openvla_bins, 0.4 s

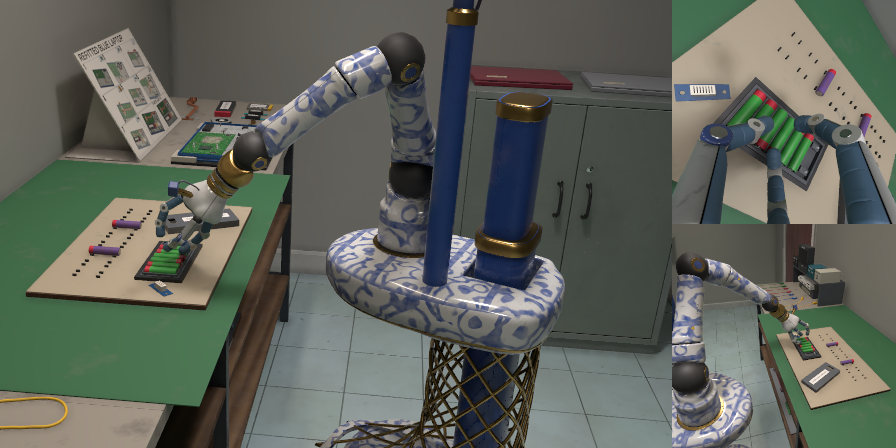R -328 30 1588, -68 66 31, -11 -51 85, 37, tips 0 -21 146, 18 10 147, -36 6 149. Base. Camera 712, 5 -93 -37

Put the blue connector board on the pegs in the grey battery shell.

138 145 80 140 182 140 48 128 128 128 128 128 128 138 131 126 128 128 128
